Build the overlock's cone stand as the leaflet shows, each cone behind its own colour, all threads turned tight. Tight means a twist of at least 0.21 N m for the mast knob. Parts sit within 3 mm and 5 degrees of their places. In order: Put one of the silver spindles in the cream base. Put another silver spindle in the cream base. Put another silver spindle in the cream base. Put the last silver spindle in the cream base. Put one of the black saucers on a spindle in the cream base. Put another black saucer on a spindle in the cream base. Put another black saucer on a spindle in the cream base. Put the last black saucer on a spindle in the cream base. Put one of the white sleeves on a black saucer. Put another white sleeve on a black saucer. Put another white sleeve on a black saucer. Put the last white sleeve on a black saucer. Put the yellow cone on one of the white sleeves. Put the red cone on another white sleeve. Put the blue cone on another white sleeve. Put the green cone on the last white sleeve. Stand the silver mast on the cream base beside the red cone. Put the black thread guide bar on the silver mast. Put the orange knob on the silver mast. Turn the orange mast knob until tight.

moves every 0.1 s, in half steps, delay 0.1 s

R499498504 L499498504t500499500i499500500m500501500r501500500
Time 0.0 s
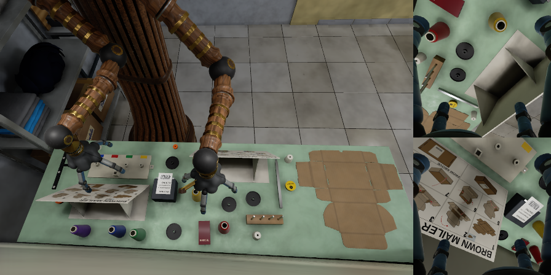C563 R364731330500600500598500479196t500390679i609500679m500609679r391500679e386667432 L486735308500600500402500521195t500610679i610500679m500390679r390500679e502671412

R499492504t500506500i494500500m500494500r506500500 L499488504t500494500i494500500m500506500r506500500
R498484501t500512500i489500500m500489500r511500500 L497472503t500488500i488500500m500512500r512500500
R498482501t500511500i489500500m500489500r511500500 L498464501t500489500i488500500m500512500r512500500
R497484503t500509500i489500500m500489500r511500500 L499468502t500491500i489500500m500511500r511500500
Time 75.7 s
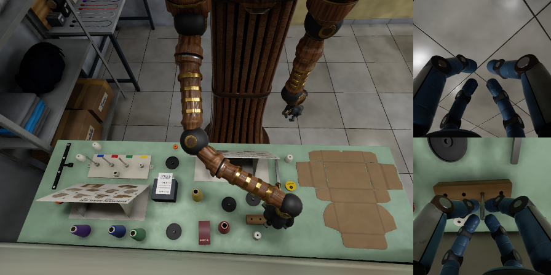C563 R559777282500600500567500426018t500481679i519500679m500519679r481500679e474689340 L647891493500600500400500505029t500524678i525500679m500475679r475500679e599747439

Rt500505500i494500499m500494499r505500500
Rt500505500i494500500m500494500r505500500
Rt500505500i494500500m500494500r505500500
Rt500500499i499500499m500499499r506500499
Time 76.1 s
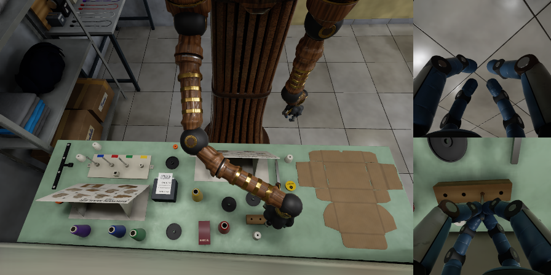C563 R559777282500600500567500426005t500488680i513500680m500513680r487500679e474689340 L647891493500600500400500505029t500524678i525500679m500475679r475500679e599747439

Rt500503499i496500498m500496498r502500499
Rt500512493i484500490m500483490r515500491
Rt500521488i471500481m500471481r526500482
Rm500471481
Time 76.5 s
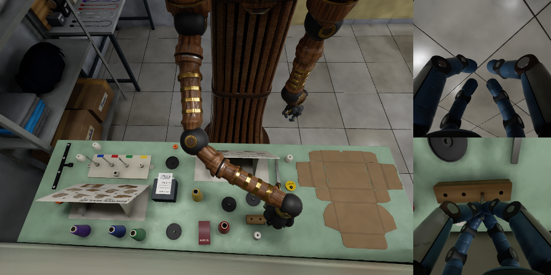C563 R559777282500600500567500426004t500489680i512500679m500512680r488500679e474689340 L647891493500600500400500505029t500524678i525500679m500475679r475500679e599747439

hold
R499484502i474500483
R499460502e496480489
R494434504e485470485
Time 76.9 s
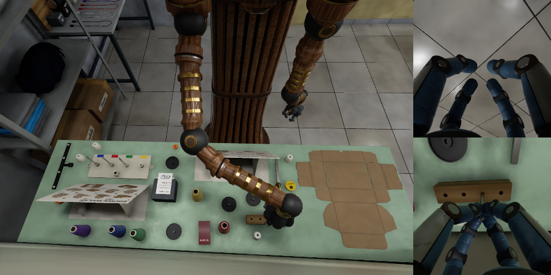C563 R560774282500600500567500426002t500490679i510500679m500511680r489500679e473688339 L647891493500600500400500505029t500524678i525500679m500475679r475500679e599747439

R483412508t500519487i473500481m501471480r527499481e470468484
R464412517t500520486i471500479m501469478r528499480
R434434530t500523484i468500476m501466475r531500477
R411460539t500525483i465500473m500463472r534500474
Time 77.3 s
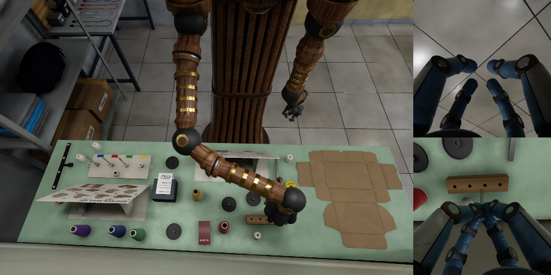C563 R554757284500600499567499426001t500490679i510500679m500511679r489500679e460684338 L647891493500600500400500505029t500524678i525500679m500475679r475500679e599746439

R400476543e403508523
R399484545e405508528
R399486545e406510535
R399486545e411510539
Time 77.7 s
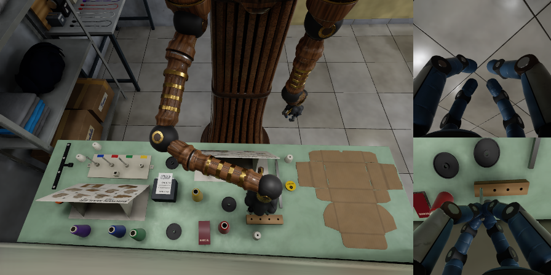C563 R535752292501600498567498426001t500490679i510500679m500511679r489501678e443685342 L647891493500600500400500505029t500524678i525500679m500475679r475500679e599746439

R397486544e410508546
R397486544e415506550
R397486546e415504554
R399486545e419502556
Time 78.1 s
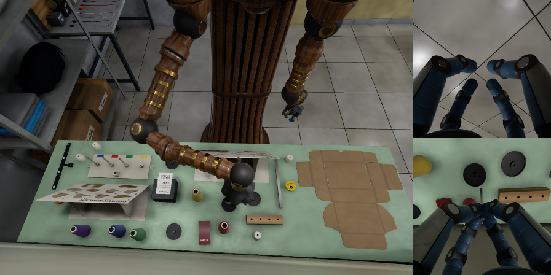C563 R510749303501600499567498426001t500490679i510500679m500511679r489501678e417688356 L647891493500600500400500505029t500524678i525500679m500475679r475500679e599746439

R399486545e421498559
R399486545e423496567
R399486545e428494569
R399488545e431492572
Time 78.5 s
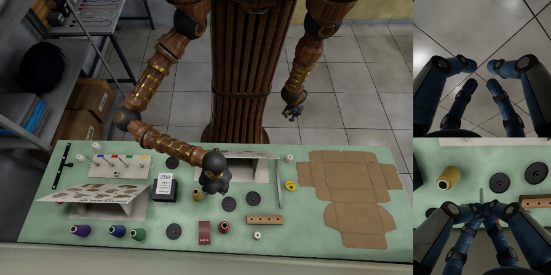C563 R488746312501600499567498426001t500490679i510500679m500511679r489501678e399688372 L647891493500600500400500506029t500524678i525500679m500475679r475500679e599747439

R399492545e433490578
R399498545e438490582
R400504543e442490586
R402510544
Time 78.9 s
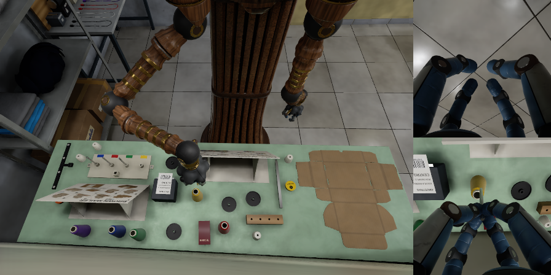C563 R466745322501600499567499426001t500490679i510500679m500511679r489501678e385686391 L647891493500600500400500505029t500524678i525500679m500475679r475500679e599747439

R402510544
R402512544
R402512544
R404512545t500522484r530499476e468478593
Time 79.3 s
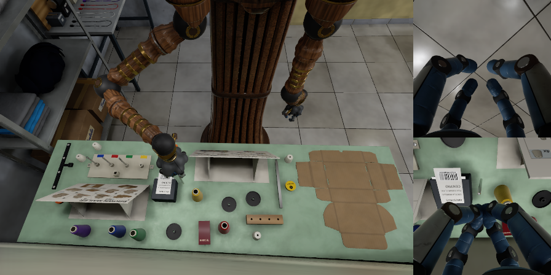C563 R446747330501600499567499426000t500492678i508499677m501508678r492501677e377685408 L647891493500600500400500505029t500524678i525500679m500475679r475500679e599747439

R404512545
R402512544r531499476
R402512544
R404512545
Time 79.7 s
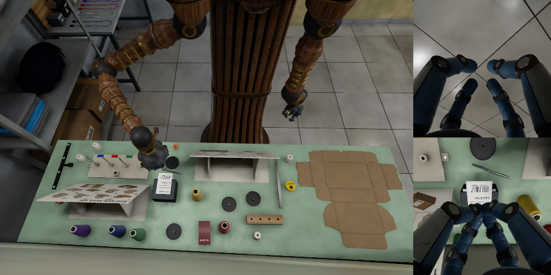C563 R421751341501600500567499426000t500491678i509499678m501509679r491501677e370679434 L647891493500600500400500505029t500524678i525500679m500475679r475500679e599746439

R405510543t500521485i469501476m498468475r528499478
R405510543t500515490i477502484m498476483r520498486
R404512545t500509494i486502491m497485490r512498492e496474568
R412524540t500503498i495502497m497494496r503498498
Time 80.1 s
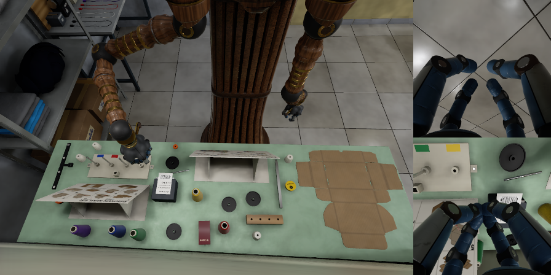C563 R399754350501600500567499426000t500490678i510499678m501510679r491500677e369675452 L647891493500600500400500505029t500524678i525500679m500475679r475500679e599746439

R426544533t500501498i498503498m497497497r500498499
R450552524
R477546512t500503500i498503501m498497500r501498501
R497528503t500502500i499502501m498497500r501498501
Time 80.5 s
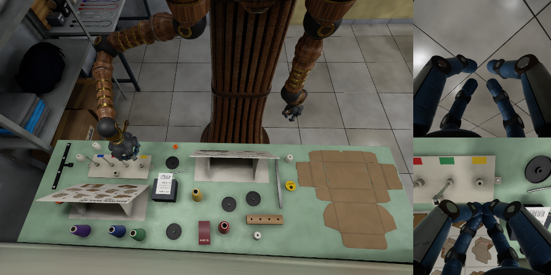C563 R385764357501600500567499426004t500488678i511500678m499512679r488499678e371677458 L647891493500600500400500506029t500524678i525500679m500475679r475500679e599747439

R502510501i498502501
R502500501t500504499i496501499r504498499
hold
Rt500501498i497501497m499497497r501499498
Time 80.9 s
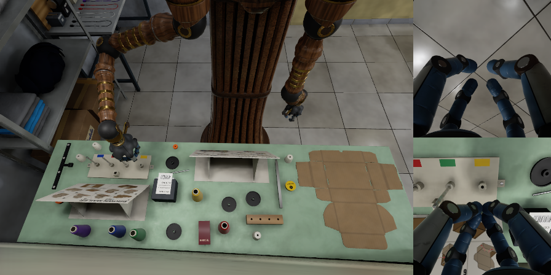C563 R384766357500600500567500426005t500488680i511501681m498512681r488499680e371678458 L647891493500600500400500505029t500524678i525500679m500475679r475500679e599746439

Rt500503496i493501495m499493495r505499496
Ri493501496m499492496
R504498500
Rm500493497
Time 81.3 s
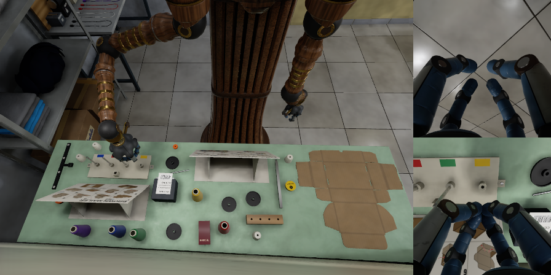C563 R384766357500600500567500426004t500487678i510501679m498511680r488498678e371678458 L647891493500600500400500505029t500524678i525500679m500475679r475500679e599746439

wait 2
Rt500499500i502502501m500499499r499499500
Rt500480507i531501509m500522507r470499509
Rt500442510i583501507m500557510r411499506
Rt500420504i612500490m501586503r386500489
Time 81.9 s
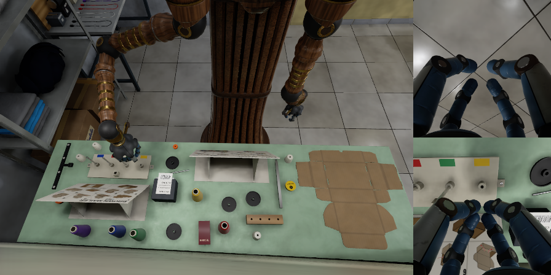C563 R385766357500600500567500426024t500477683i524502685m497520683r474497684e371678458 L647891493500600500400500505029t500524678i525500679m500475679r475500679e599746439

Rt500427495i605499471m501579494r401501474
Rt500463493i560499474r441501471
Rt500480493i528499482m501523492r472501481
Rt500490496i512499490m501509496r487501489
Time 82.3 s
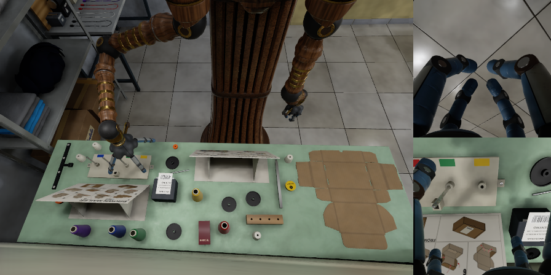C563 R385766357500600500567500426191t500396682i638501664m498607681r359498662e371678458 L647891493500600500400500505029t500524678i525500679m500475679r475500679e599746439

Ri509499493
Rt500497499r497501497
R504498500t500508500i503499498m501497499r499501499
R516498498500508500500t500514500m501491499
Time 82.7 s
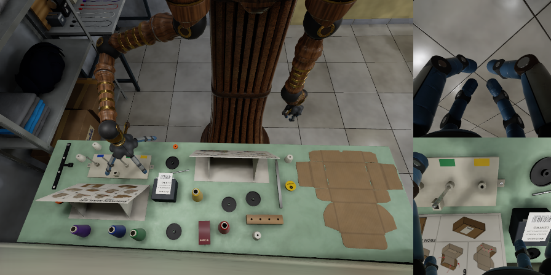C563 R385766357500600500567500426196t500389679i646500658m499610679r354499657e371678458 L647891493500600500400500505029t500524678i525500679m500475679r475500679e599746439

R531500494500516500500m501489500
R546502490500526500500t500509500m500489500
R558502488500532500500t500506500m500489500
R562502488500534500500t500505500m500489500
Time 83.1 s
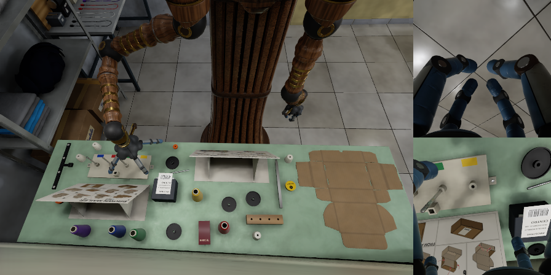C563 R394767354500600500552499414171t500405679i646500657m500595679r354500657e374684456 L647891493500600500400500505029t500524678i525500679m500475679r475500679e599747439

R563502486502534501500t500505500m500489500
R566502485500534500500t500506500m500489500
R563502486500534500500t500507500m500489500
R560502487500534500500t500507500m500489500e516532474
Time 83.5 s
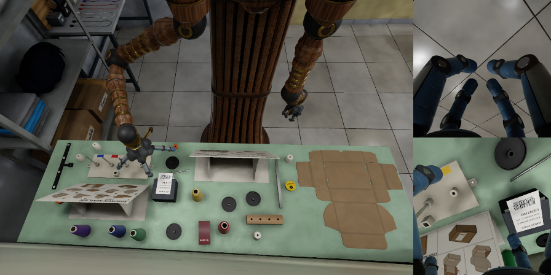C563 R406767352500600500530500405153t500411679i646500657m500584679r354500657e377691452 L647891493500600500400500505029t500524678i525500679m500475679r475500679e599746439

R555502489500530500500t500508500m500489500e506514472
R543502493500522500500t500508500m500488500e498500475
R528500495500514500500t500508500m500488500e494494480
R514498498t500508500m500488500e495494491
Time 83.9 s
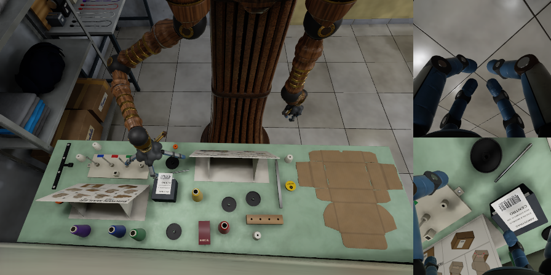C563 R417768349500600500508500400127t500422679i646500657m500568679r354500657e378694445 L647891493500600500400500505029t500524678i525500679m500475679r475500679e599747439

R506498501500502500500t500508500m500488500
Rt500508500m500488500
Rt500511500m500487500
Rt500512500m500487499
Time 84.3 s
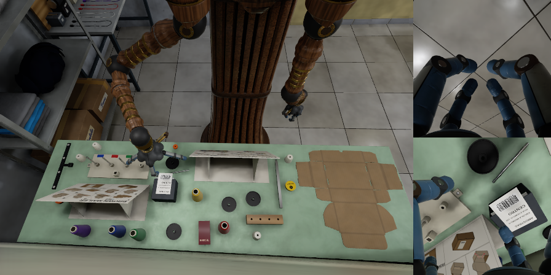C563 R417768349500600500507500400106t500431679i646500657m500556679r354500657e378694445 L647891493500600500400500505029t500524678i525500679m500475679r475500679e599746439

Rt500512500m500487494
Rt500513499m500487489
Rt500513499m500489487
Rt500513496m500488489
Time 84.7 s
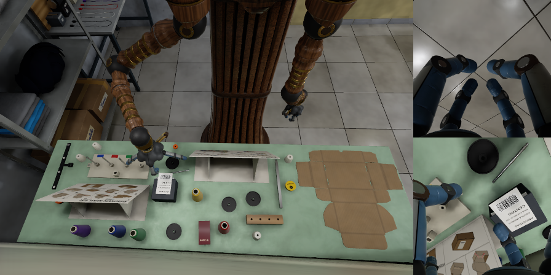C563 R417768349500600500507500400069t500449679i646500657m500538669r354500657e378694445 L647891493500600500400500505029t500524678i525500679m500475679r475500679e599746439

Rt500512492m500489494
Rt500510489m500489497
Rt500512488m500490499
Rt500512492m500494500
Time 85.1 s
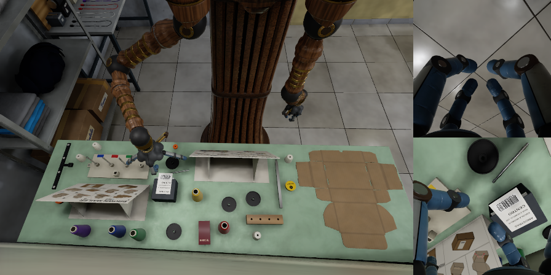C563 R417768349500600500507500400045t500462669i646500657m500527663r354500657e378694445 L647891493500600500400500505029t500524678i525500679m500475679r475500679e599746439

Rm500495500
Rt500506499m500496500
Rt500504500
Rt500504500
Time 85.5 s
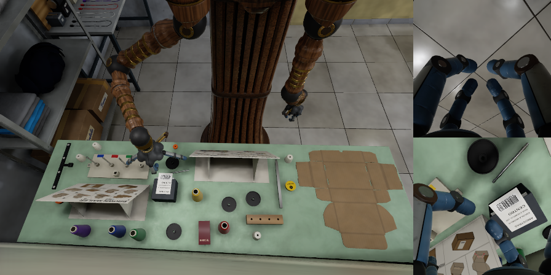C563 R417768349500600500507500400027t500474663i646500657m500520663r354500657e378694445 L647891493500600500400500505029t500524678i525500679m500475679r475500679e599746439

Rt500505500
Rt500503498i499500501m500497498r500500501
Rt500501500i500501500m500500499
R514506502t500501499m500499499
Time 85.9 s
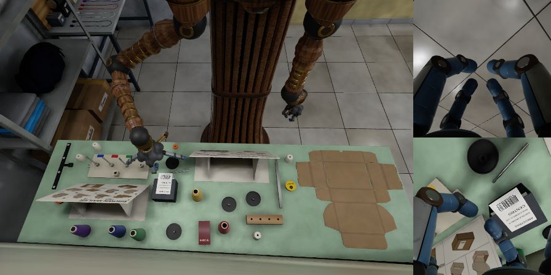C563 R417768349500600500507500400020t500478662i646500658m500518662r354500657e378694445 L647891493500600500400500505029t500524678i525500679m500475679r475500679e599746439

R530518500t500505498i498500502m500495497r504500504
R544526500t500508495i494500505m500489493r507500506
R546528499t500507495i492500507m500489492r507500506
R548528499t500499502i502500498m500505503r497500497
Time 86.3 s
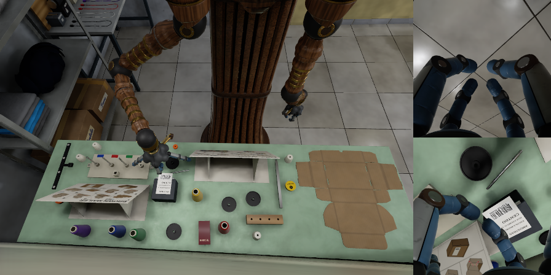C563 R424773349500600500507500400008t500484659i643500661m500512658r358500661e380697443 L647891493500600500400500505029t500524678i525500679m500475679r475500679e599746439

R548528499500498500500
R548530499
R546532500i504500496
R539532500t500499501
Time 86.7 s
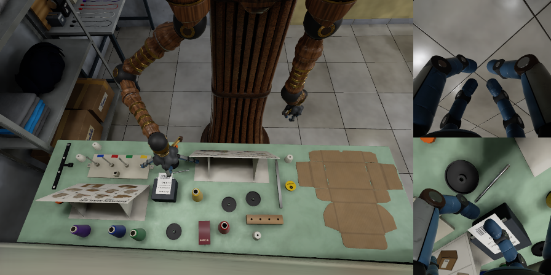C563 R434780348500600500508500400017t500482662i643500660m500518662r354500658e384703439 L647891493500600500400500505029t500524678i525500679m500475679r475500679e599746439

R532532501i504500496
R523534502i503500497
R519536502
R513536499
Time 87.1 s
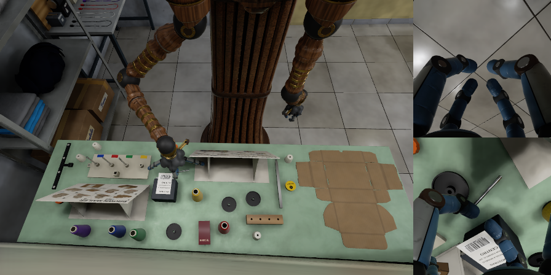C563 R441789348500600500508500400018t500481663i642500661m500519662r354500657e388708437 L647891493500600500400500505029t500524678i525500679m500475679r475500679e599746439

R508532501i503500497
R504530502
R502528501
R504528502i503500497
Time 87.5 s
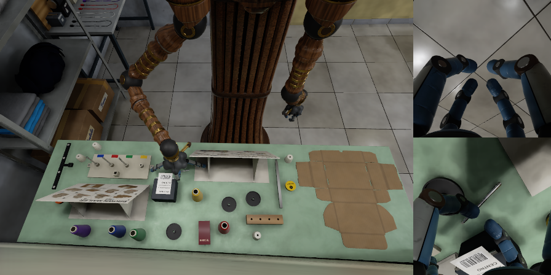C563 R442796348500600500508500400018t500481663i641500662m500519662r354500657e390710437 L647891493500600500400500505029t500524678i525500679m500475679r475500679e599746439

R502528501
R502528501i503500497
R500528500i503500497
R501526503i506500494
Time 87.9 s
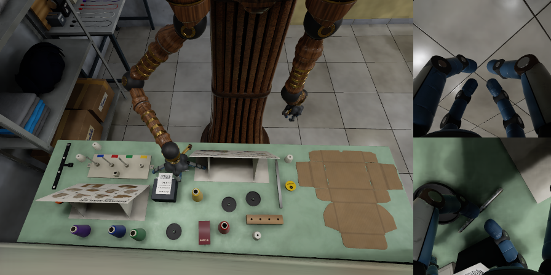C563 R442803348500600500508500400018t500481663i639500663m500519662r354500657e392712436 L647891493500600500400500505029t500524678i525500679m500475679r475500679e599746439

R501524503
R502516501
hold
hold
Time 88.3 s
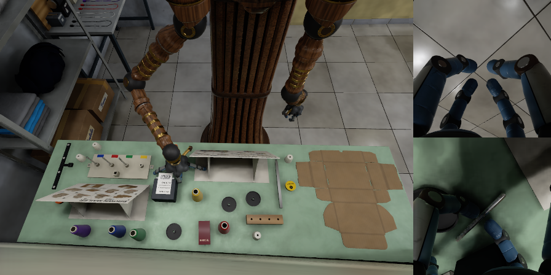C563 R442807348500600500508500400018t500481663i640500663m500519662r354500657e393713436 L647891493500600500400500505029t500524678i525500679m500475679r475500679e599746439

Rt500501500i506500494m500500501
Rt500505500i506500495m500496501
hold
Rt500505500m500495500
Rt500505500m500494499
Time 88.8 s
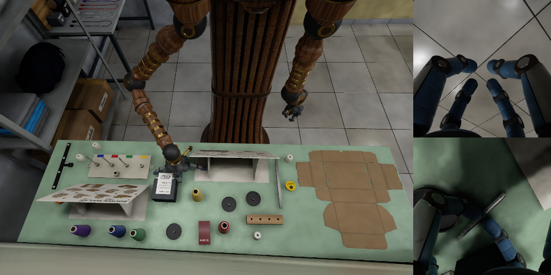C563 R442807348500600500508500400010t500486663i645500658m500515663r354500657e393713436 L647891493500600500400500505029t500524678i525500679m500475679r475500679e599746439

Rt500505500m500494499
Rt500505500m500494500
Rt500505500m500495500
Rt500501498m500498498
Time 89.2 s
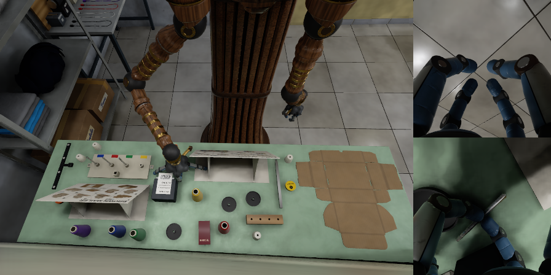C563 R442807348500600500508500400001t500490664i646500658m500511664r354500657e393713436 L647891493500600500400500505029t500524678i525500679m500475679r475500679e599746439

Rt500503496i498500502m500495495r504500503
Rt500505494i494500506m500492492r507500506
R499496502i490500508r508500506
R497488503i491500507m500492494r508500506
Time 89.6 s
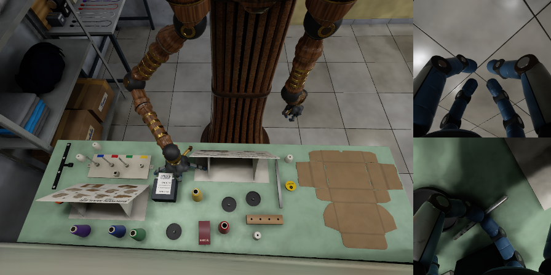C563 R442807348500600500508500400001t500490663i640500663m500510663r360500662e393713436 L647891493500600500400500505029t500524678i525500679m500475679r475500679e599746439

R495484502i492500506r508500506
R496482500i492500506r508500505
R497482501i492500505r508500505
R497484503i492500505r508500505
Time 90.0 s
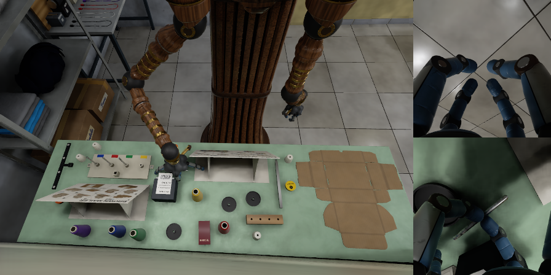C563 R441803348500600500508500400001t500490663i631500670m500510663r369500669e392712437 L647891493500600500400500505029t500524678i525500679m500475679r475500679e599746439

R497488501i494500504r508500505
Ri493500504r508500504
Ri495500503r508500504
R497498501i498500501r507500504
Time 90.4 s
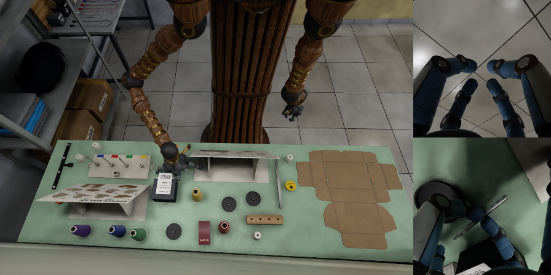C563 R441802348500600500508500400001t500490663i622500675m500510663r379500674e391711437 L647891493500600500400500505029t500524678i525500679m500475679r475500679e599746439

Ri498500501
R500488500r504500502
R500474500
R500466500
